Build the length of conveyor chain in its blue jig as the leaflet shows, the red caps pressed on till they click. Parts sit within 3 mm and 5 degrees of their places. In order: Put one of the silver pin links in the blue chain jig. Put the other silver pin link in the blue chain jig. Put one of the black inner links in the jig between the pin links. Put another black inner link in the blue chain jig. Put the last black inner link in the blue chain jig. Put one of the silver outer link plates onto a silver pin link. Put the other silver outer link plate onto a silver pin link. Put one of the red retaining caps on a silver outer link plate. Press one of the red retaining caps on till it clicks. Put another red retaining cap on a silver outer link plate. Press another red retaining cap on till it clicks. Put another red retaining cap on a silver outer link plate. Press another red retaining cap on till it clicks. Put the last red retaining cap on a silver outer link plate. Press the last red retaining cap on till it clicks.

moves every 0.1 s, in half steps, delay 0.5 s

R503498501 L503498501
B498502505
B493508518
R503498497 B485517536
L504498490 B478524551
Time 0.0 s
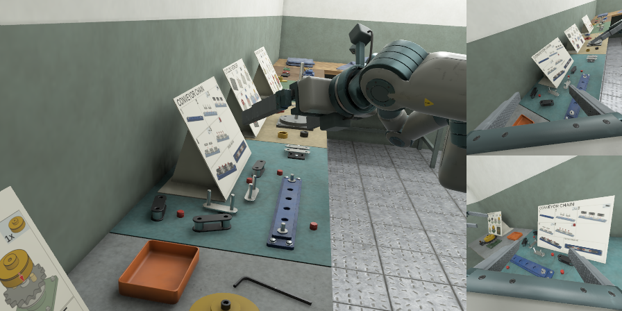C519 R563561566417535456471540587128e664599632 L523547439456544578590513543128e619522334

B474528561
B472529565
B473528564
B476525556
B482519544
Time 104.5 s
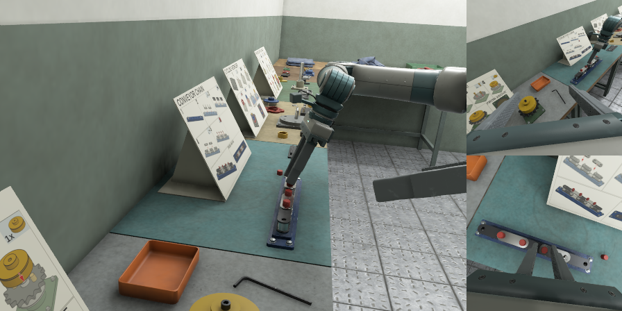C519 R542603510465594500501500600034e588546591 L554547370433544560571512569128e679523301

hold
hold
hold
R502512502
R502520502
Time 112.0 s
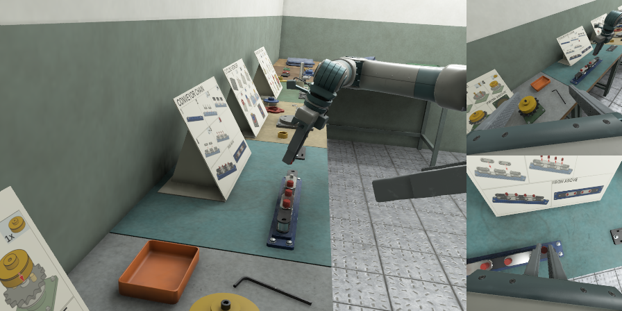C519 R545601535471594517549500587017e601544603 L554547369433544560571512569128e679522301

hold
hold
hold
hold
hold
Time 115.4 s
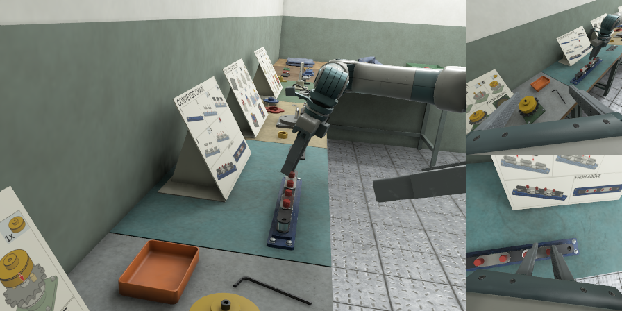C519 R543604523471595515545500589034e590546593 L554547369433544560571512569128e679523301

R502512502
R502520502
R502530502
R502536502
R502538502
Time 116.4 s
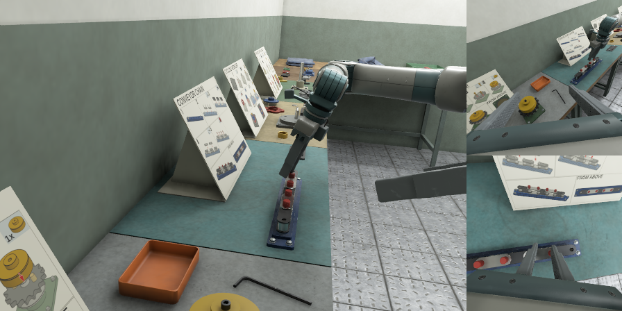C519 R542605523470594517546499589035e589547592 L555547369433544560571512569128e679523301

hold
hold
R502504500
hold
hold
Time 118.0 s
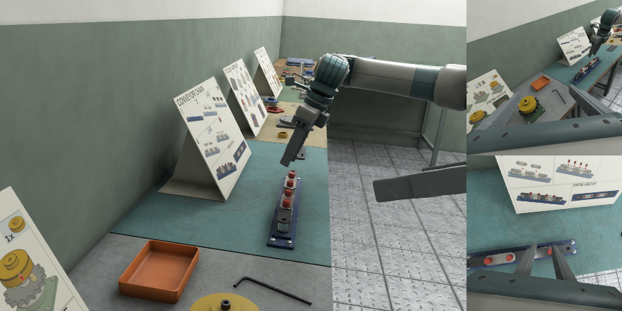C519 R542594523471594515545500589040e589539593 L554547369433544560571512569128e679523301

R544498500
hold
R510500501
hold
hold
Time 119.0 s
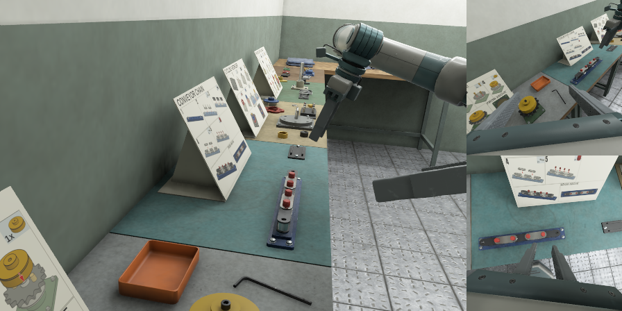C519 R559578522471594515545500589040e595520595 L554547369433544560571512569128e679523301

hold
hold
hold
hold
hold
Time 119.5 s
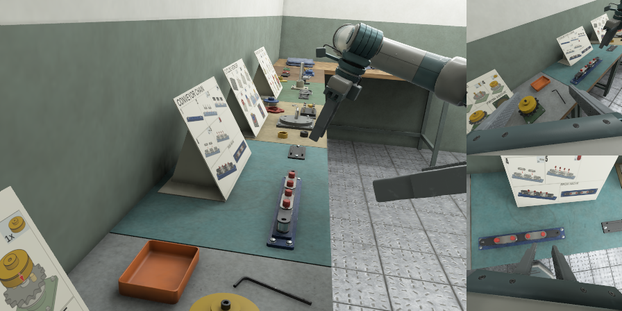C519 R559578522471594515545500589040e595520595 L554547369433544560571512569128e679523301

done
